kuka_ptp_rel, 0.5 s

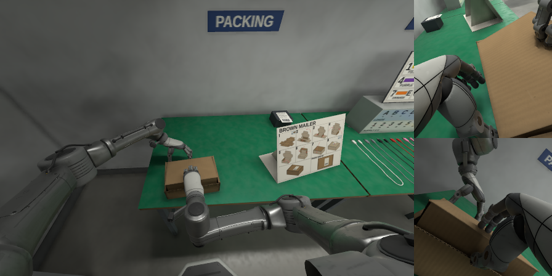R joints 28 21 -84 112 -38 -93 90, 484 17 915, 50 1 -87, 87 2 50, 46, tips 14 21 134, 25 83 135, 6 84 136, -11 80 131. L joints 60 29 -66 63 110 -63 -46, 642 64 861, -34 -6 -94, -16 99 0, 86, tips 10 0 134, 24 -102 135, 6 -102 135, -12 -102 131. Torso joints 832. Base. Head -8 45. Camera 137 -11 1533, 70 -10 -71, -14 -99 0

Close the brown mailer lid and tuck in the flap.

R: PTP_REL {A1 0.22, A2 -1.82, A3 8.96, A4 6.26, A5 23.39, A6 -5.56, A7 -8.52}
R: GRIP(47.7)
R: SET_thumb({thumb_x 0.5, thumb_y -5.8, thumb_z 0.2})
R: SET_index({index_x 0.1, index_y 4.9, index_z 0.2})
R: SET_middle({middle_x 0.0, middle_y 1.2, middle_z 0.3})
R: SET_ring({ring_x 0.0, ring_y 5.3, ring_z 0.0})
L: PTP_REL {A1 0.09, A2 0.19, A3 -0.01, A4 0.34, A5 0.02, A6 -0.01, A7 0.26}
L: GRIP(85.2)
SET_torso({t1 -2.0})
